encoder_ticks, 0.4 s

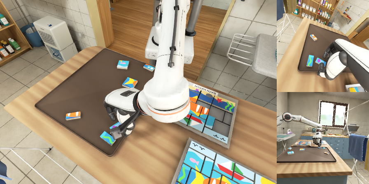R joints -2 49 57 -71 115 101, 726 -114 32, 14 -11 -98, -64 -77 0, 13, tips 25 43 155, 25 91 157, 9 62 105, -14 57 94, -30 56 85. Torso joints 414. Base. Camera 951 10 526, -61 -13 -78, -20 98 0
2020,2610,2695,1244,3355,3202,13,25,43,155,25,91,157,9,62,105,-14,57,94,-30,56,85,414,0,0,2048

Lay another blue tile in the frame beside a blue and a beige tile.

2028,2636,2666,1233,3377,3201,12,25,43,155,24,91,157,9,62,105,-14,57,94,-30,56,85,414,0,0,2048
